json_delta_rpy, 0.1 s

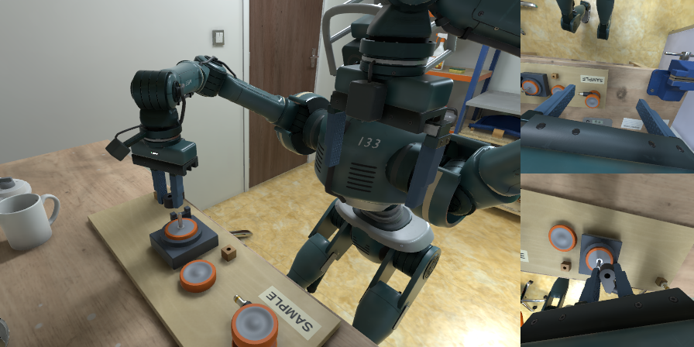R 513 -88 126, 1 -1 -100, 54 -84 1, 25. L 361 229 277, 0 0 -100, 0 100 0, 110. Base. Camera 663 420 449, -52 -72 -47, -82 58 2

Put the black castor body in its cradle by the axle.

{"right": {"position": {"x": -2.7, "y": 4.6, "z": -0.4}, "rotation": {"roll": -0.1, "pitch": 0.0, "yaw": 3.7}, "grip": 0.00}}
